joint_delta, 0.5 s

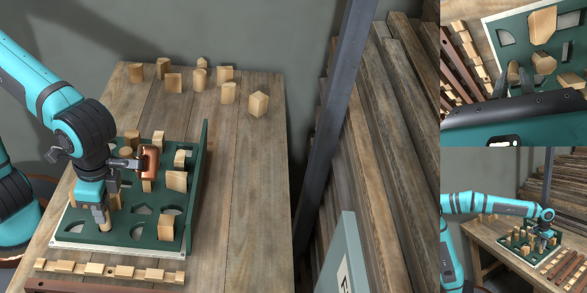R joints 35 -9 112 0 77 -33, 464 -284 79, 0 1 -100, 4 100 1, 24. Camera 695 -863 791, 0 75 -67, 100 3 4

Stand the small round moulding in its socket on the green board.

R501501509500491499477
